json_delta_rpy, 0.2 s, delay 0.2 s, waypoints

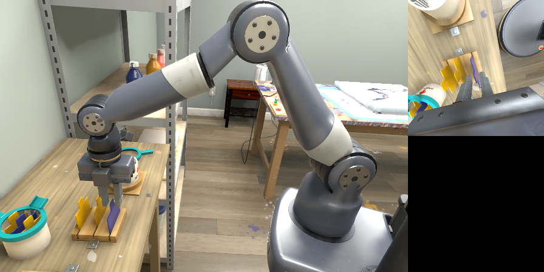R 548 216 91, 0 0 -100, -94 -35 0, 20. Camera 194 591 536, 29 -83 -47, -93 -36 6

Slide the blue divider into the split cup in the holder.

{"arm": {"position": {"x": -0.9, "y": 0.6, "z": -6.7}, "rotation": {"roll": -0.5, "pitch": -0.1, "yaw": 0.5}, "grip": 0.00}}
